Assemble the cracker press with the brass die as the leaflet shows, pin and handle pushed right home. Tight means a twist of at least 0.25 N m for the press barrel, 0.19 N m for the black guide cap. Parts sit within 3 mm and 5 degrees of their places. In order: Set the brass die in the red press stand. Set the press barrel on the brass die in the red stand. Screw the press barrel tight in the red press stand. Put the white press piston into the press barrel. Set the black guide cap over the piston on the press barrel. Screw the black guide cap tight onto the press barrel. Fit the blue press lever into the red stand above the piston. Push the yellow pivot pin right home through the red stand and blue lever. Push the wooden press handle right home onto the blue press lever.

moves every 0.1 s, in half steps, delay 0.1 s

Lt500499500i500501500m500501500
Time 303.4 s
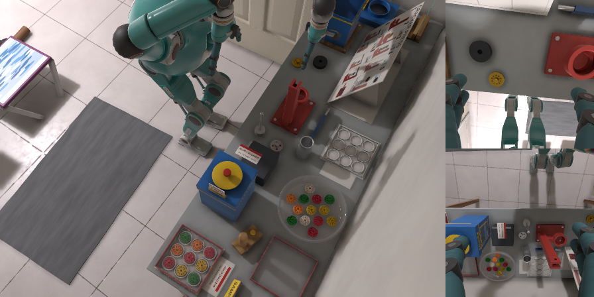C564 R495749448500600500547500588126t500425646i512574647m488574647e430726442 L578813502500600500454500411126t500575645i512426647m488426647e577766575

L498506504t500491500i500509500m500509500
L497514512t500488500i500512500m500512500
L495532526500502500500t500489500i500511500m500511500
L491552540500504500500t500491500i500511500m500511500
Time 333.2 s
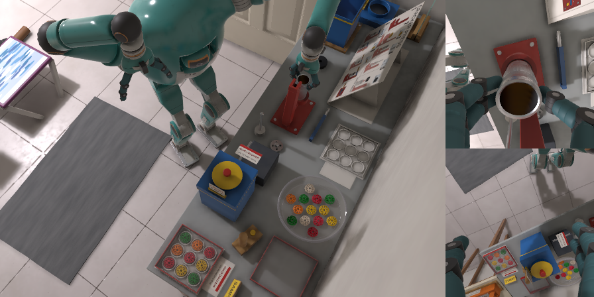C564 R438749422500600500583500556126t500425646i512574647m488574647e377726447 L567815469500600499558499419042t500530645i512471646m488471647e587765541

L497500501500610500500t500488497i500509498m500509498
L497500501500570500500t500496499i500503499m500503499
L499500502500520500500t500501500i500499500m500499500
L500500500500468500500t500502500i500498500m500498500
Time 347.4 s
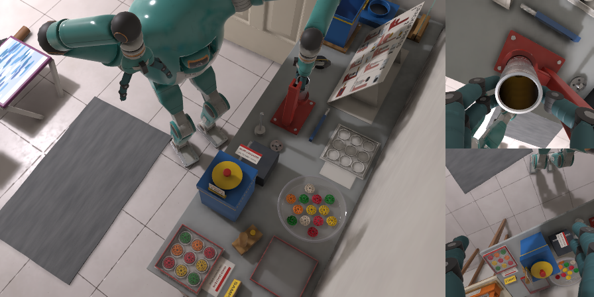C564 R438749422500600500583500556126t500425646i512574647m488574647e377726447 L565816469500600500488500401040t500529645i512469647m488475646e587766540

L512500499498496499500t500501500i500500501m500499500
L512500499499458497500t500502500i500498500m500498500
L511500500501418498500t500502500i500497500m500498500
L506502501500400500500t500503500i500496500m500497500
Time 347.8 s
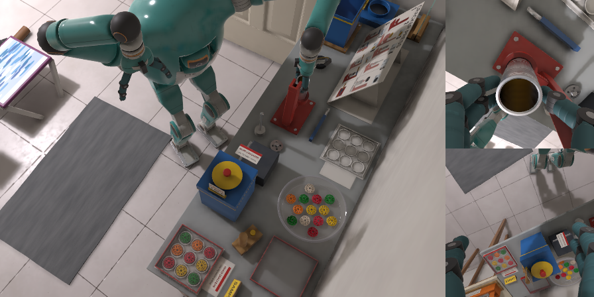C564 R437749422500600500583500556126t500425646i512574647m488574647e377726447 L566816469501600500509500400045t500532645i512468647m488471646e587766540

L502500501500404500500t500500501i500505499m500499500
L500500500500440500500
Lt500499500i500506500
Lt500500499i500505500
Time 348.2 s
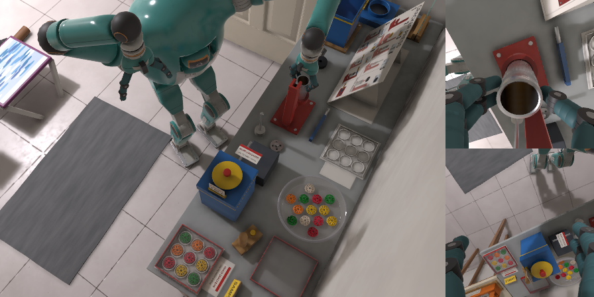C564 R438749422500600500583500556126t500425646i512574647m488574647e377726447 L567816469501600500559499419047t500533646i512469646m488469646e587766540

Lt500492498i500504499m500504499
Lt500480494i500513496m500514497
Lt500469489i500522493m500522494
Lt500468487i500524492m500524493
L500500500500502500500t500468487i500525492m500524493
L500498500500520500500
L498498499500540500500e498494499
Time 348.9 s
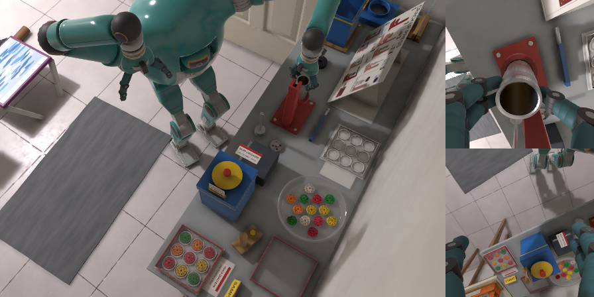C564 R438749422500600500583500556126t500425646i512574647m488574647e377726447 L567816469501600500560500420041t500530645i512471646m488471646e587766540

L498500499498556499500
L499498502498566499500
L504500502500568500500t500469488i500527491
L504500502500564500500
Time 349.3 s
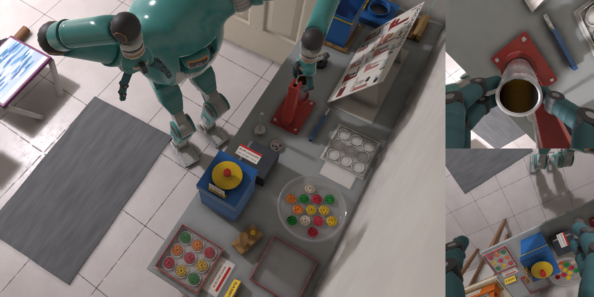C564 R437749422500600500583500556126t500425646i512574647m488574647e377726447 L566816469500600499527499404040t500529645i512471646m488473646e587766540

L508500501499550497500
L513500501499536497500i500530490m500518494
L515500500501522498500i500527492m500518493
hold
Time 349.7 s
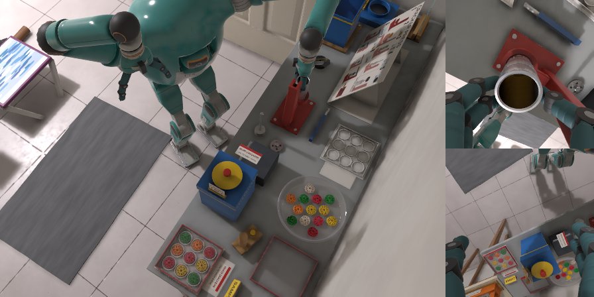C564 R437749422500600500583500556126t500425646i512574647m488574647e377726447 L564816469500600500492500400037t500527644i512469646m488478645e587767540

L518500499
hold
L504502500500500500500
hold
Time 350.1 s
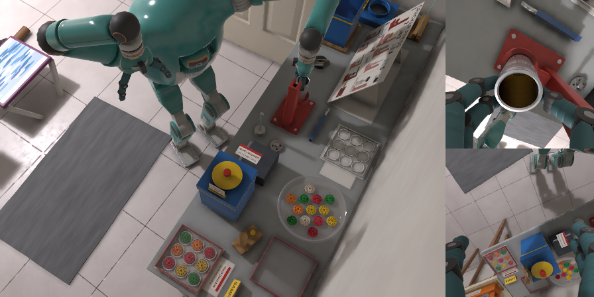C564 R437749422500600500583500556126t500425646i512574647m488574647e377726447 L564816469500600500489500401036t500527644i512469646m488478645e587767539

hold
hold
L500500500500500500500
hold
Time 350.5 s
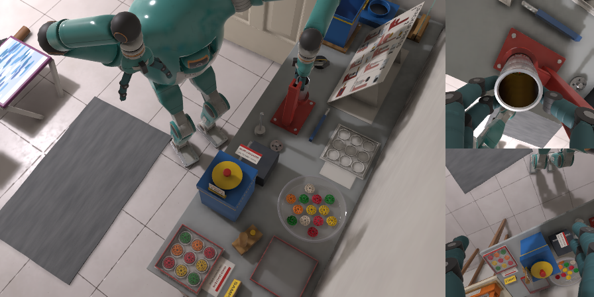C564 R437749422500600500583500556126t500425646i512574647m488574647e377726447 L564816469499600500490500401035t500526644i512469646m488479645e587767539

hold
hold
L503500499t500473489i500526492m500515494
L511500500498498499500t500487496i500513498m500507498
L520500500499494497500t500501500i500500501m500499500
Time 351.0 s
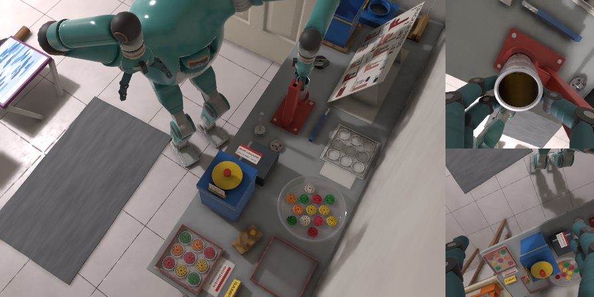C564 R437749422500600500583500556126t500425646i512574647m488574647e377726447 L564816469499600500490500400035t500526644i512469646m488479645e587767539

L520500500499490497500t500502500i500499500m500499500
L518500499499488497500t500502500i500497500m500498500
L515500500500490500500t500502500i500497500m500498500
L511500500500494500500t500504500i500495500m500492500
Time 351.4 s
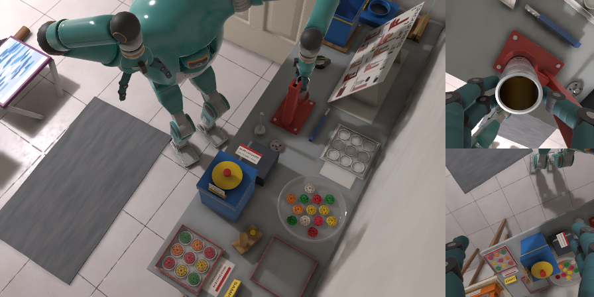C564 R437749422500600500583500556126t500425646i512574647m488574647e377726447 L565816469500600500497500400044t500531645i512467647m488474646e587767540

Lt500505500i500497500m500491500
Lt500505500i500500499m500491500
Lt500503501m500495501
Lt500501501m500499501
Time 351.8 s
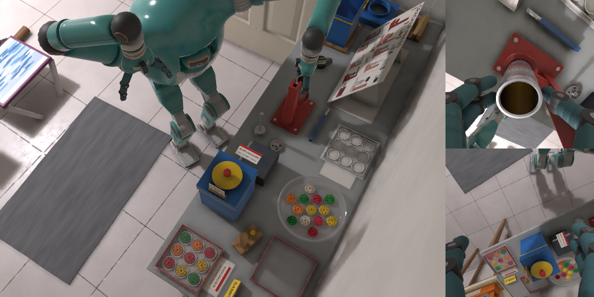C564 R438749422500600500583500556126t500425646i512574647m488574647e377726447 L567816469500600500499500400054t500536645i512464647m488465646e587767540

L500498500
L500488500
L500474500
L497456503
L492446507500502500500t500495500i500504501m500505500
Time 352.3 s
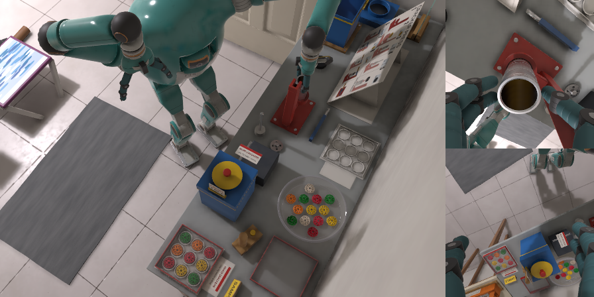C564 R438749422500600500583500556126t500425646i512574647m488574647e377726447 L567814469500600500499500400054t500536646i512465646m488465647e587766540

L479456521500504500500i500510501
L466472537500506500500t500495500i500506501m500505500
L451486550500510500500t500494500i500505500m500506500
L440494554500512500500t500494500i500504500m500506500
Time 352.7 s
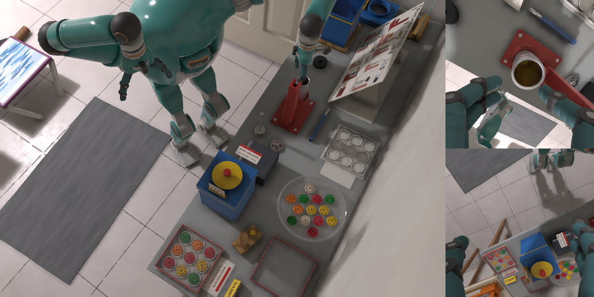C564 R438749422500600500583500556126t500425646i512574647m488574647e377726447 L562805474500600499496499400045t500532646i512471647m488469647e586763542

L439500534502510501500t500497499i500504499m500503499e497488507
L443502505502510501500t500490497i500510498m500508498e496490479
L444506468502512501500t500499500i500501500m500502500e495494443
L444506440502514501500
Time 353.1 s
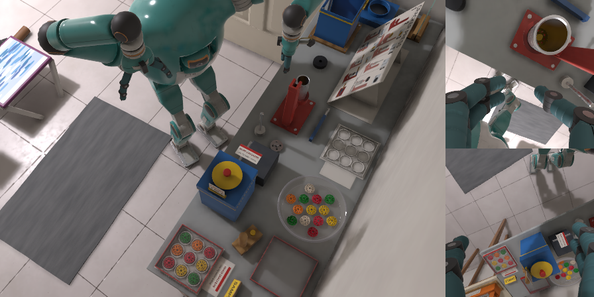C564 R438749422500600500583500556126t500425646i512574647m488574647e377726447 L549804481501600499488499401034t500526645i512476646m488474646e586761544

L445506414500516500500
L448508396500518500500i500498500
L450508387499520502500
L454512387499518502500e451504395
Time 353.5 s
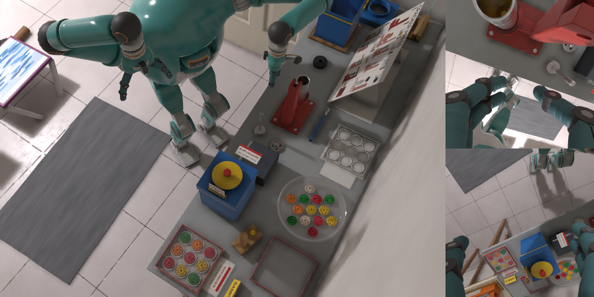C564 R438749422500600500583500556126t500425646i512574647m488574647e377726447 L538805464501600500476500403033t500526646i512476647m488475647e581761521

L460524403498514499500
L468532424498510499500
L484532453497508501500
L496530480
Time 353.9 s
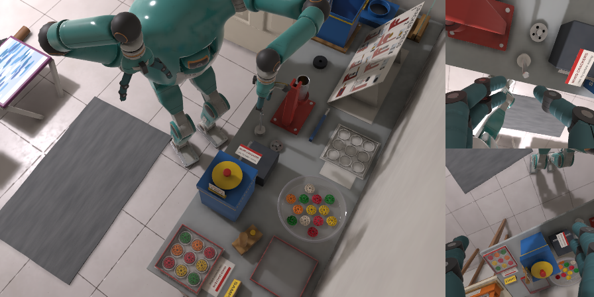C564 R437749422500600500583500556126t500425646i512574647m488574647e377727447 L529809444500600501466501406034t500526646i512475647m488475647e571763501

L500518496
hold
hold
L500500500
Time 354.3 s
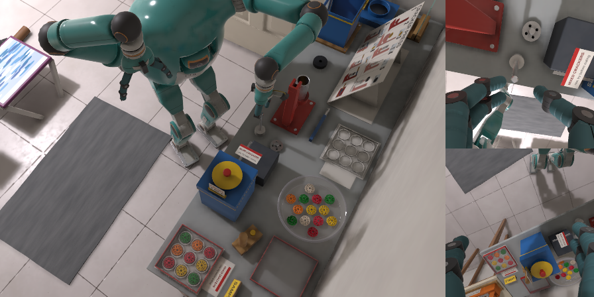C564 R438749422500600500583500556126t500425646i512574647m488574647e377727447 L528814440500600500463500407034t500526646i512475647m488475647e571766499

L500502500
L501512503
L505524504501500498500t500495500i500504500m500505500
L505538504i500505500
L504546502t500494500m500506500
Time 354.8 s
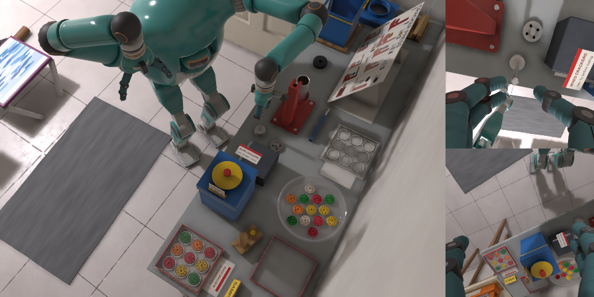C564 R438749422500600500583500556126t500425646i512574647m488574647e377727447 L528817440500600500463500407033t500526646i512476647m488476647e571767500

L502542501t500494500i500505500m500506500
L499530502500502500500t500495500i500505500m500506500
L500516500t500495500i500505500m500506500
L500504500t500495500i500505500m500506500
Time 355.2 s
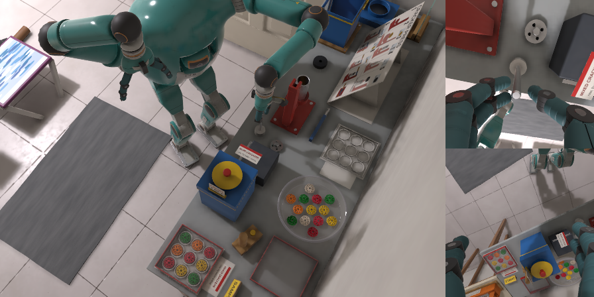C564 R438749422500600500583500556126t500425646i512574647m488574647e377727447 L529825440501600500463500407019t500518646i512481647m488483647e572771500

Lt500495500i500505500m500506500
Lt500495500i500505500m500506500
L500500500t500495500i500505500m500506500
Lt500495500i500505500m500506500
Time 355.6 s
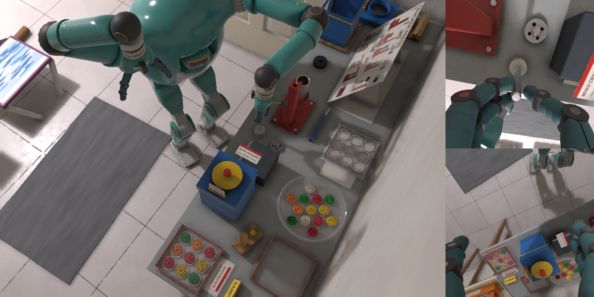C564 R438749422500600500583500556126t500425646i512574647m488574647e377727447 L529826440501600500463500407007t500513646i512487647m488489647e572771500

Lt500494500i500505500
Lt500498499i500501499m500502499
Lt500496497i500503498m500504497
Lt500493496i500505497m500507496
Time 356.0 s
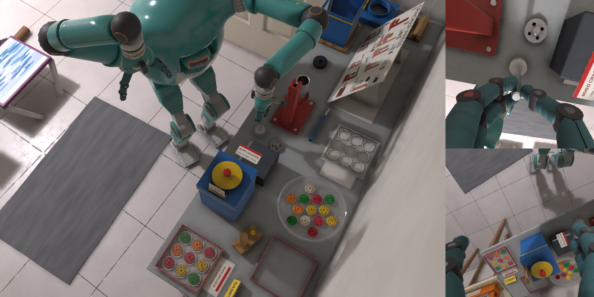C564 R438749422500600500583500556126t500425646i512574647m488574647e377727447 L529826440501600500463500407001t500509646i512490647m488492648e572771500

L500498500t500491495i500507497m500508496
L500486500
L500470500t500495498i500504498m500503499
L500452500500498500500
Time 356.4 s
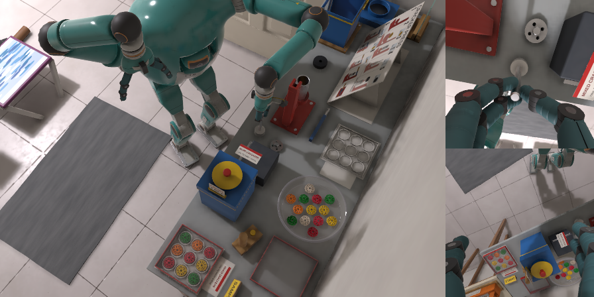C564 R438749422500600500583500556126t500425646i512574647m488574647e377727447 L529825440501600500463500407000t500508645i512490646m488496645e572771500

L502438505
L506428520500494500500t500494498i500506498m500503499
L511426540500488500500t500493497
L517422565500484500500m500504499
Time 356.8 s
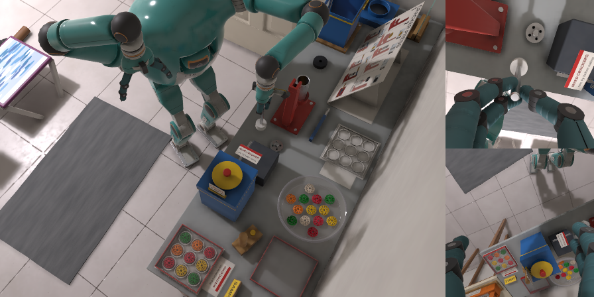C564 R438749422500600500583500556126t500425646i512574647m488574647e377727447 L529814441501600500464500407000t500508645i512490646m488496645e572765502

L524418583500480500500t500493497i500507498e525454571
L527420591502476501500m500504498e525454581
L530422590502474501500m500504498
L539422583502474501500e515464584
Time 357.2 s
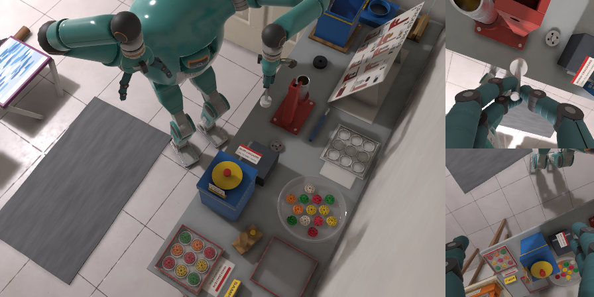C564 R438749422500600500583500556126t500425646i512574647m488574647e377726447 L533797456501600499477499403000t500507645i512490647m488496646e577756516

L550420573502474501500e507458587
L559428549503476499500e500464568
L568440524503478499500e494470548
L578456493501482498500e490474526
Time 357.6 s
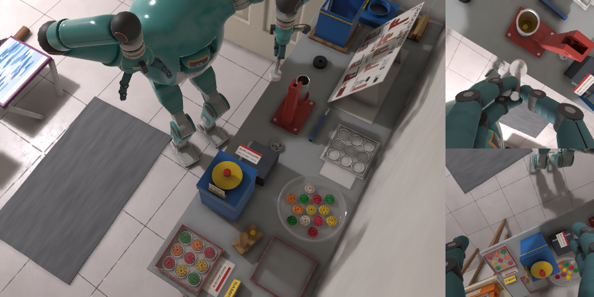C564 R438749422500600500583500556126t500425646i512574647m488574647e377726447 L543780474500600500496500400000t500507645i512490647m488497645e579748534

L585466472500482500500e491482505
L580486468500486500500e494492493
L567506473501490498500e496496494
L541516481499492497500e499498497
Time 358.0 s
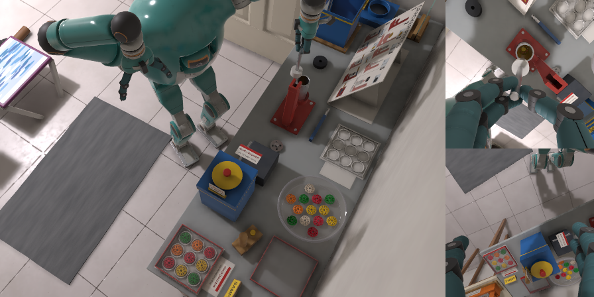C564 R438749422500600500583500556126t500425646i512574647m488574647e377726447 L562772471499600500511500401000t500507645i512490647m488497645e578744536

L518520490
L503514497
L500506500
hold
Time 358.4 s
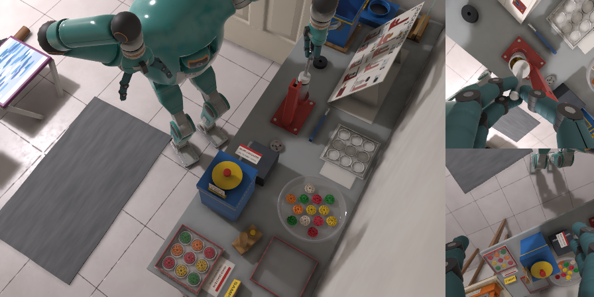C564 R438749422500600500583500556126t500425646i512574647m488574647e377726447 L567775469500600500515500401000t500507645i512490647m488497645e578744536

hold
hold
L499500502
L499502506
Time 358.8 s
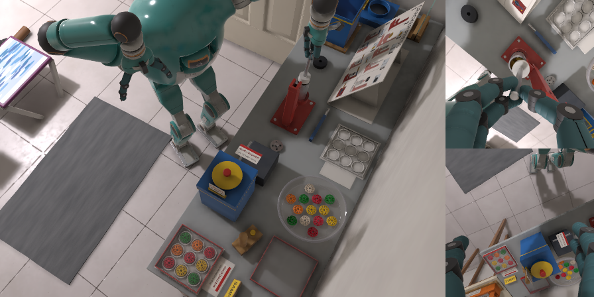C564 R438749422500600500583500556126t500425646i512574647m488574647e377726447 L567775469500600500515500401000t500507645i512490647m488497645e578744536

L500504509
L501506507
L502506505
L500508504
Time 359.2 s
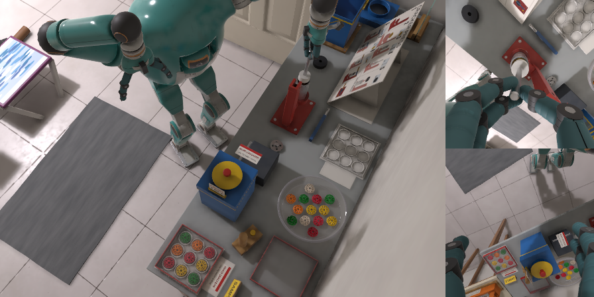C564 R438749422500600500583500556126t500425646i512574647m488574647e377726447 L567776470500600500515500401000t500507645i512490647m488497645e579745538

L499510502
L500510500
L500510500
L500508500
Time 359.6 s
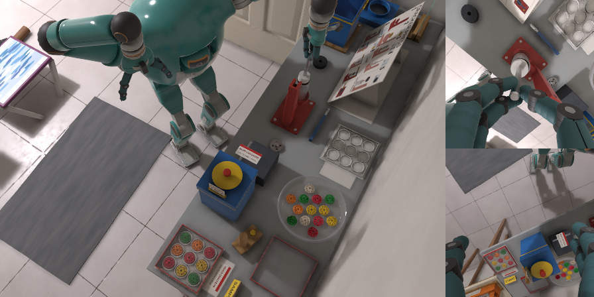C564 R438749422500600500583500556126t500425646i512574647m488574647e377726447 L567779470500600500515500401000t500507645i512490647m488497645e579746539

L499508497
L498506495
L497506492
L497504492
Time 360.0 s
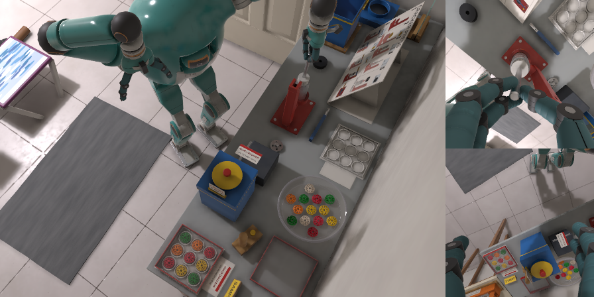C564 R438749422500600500583500556126t500425646i512574647m488574647e377726447 L567780470500600500515500401000t500507645i512490647m488497645e579746539

L499504493
L498504495
hold
hold
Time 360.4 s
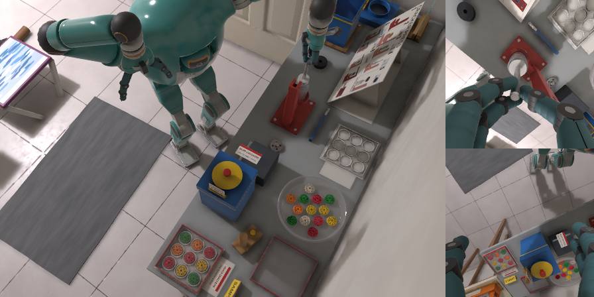C564 R438749422500600500583500556126t500425646i512574647m488574647e377726447 L567781468500600500515500401000t500507645i512490647m488497645e579747537

hold
L500508500
L500520500
L502534501
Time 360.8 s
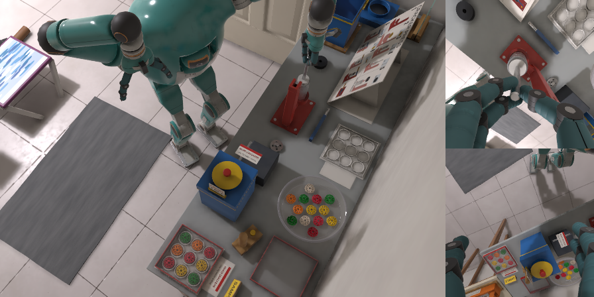C564 R438749422500600500583500556126t500425646i512574647m488574647e377726447 L567782468500600500515500401000t500507645i512490647m488497645e579747537

L500546500
L500552500
L500550500
L500542500e504508506
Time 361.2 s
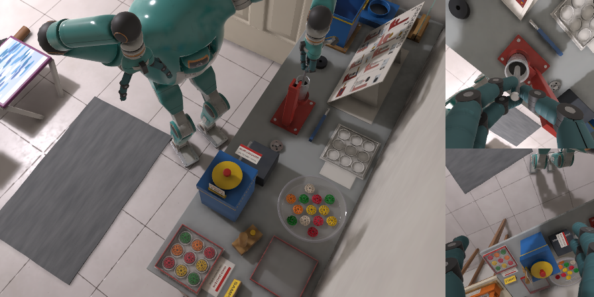C564 R438749422500600500583500556126t500425646i512574647m488574647e377726447 L567793468501600500515500401000t500507645i512490647m488497645e581750539

L500530500
L499522502
L499516502
L500510500
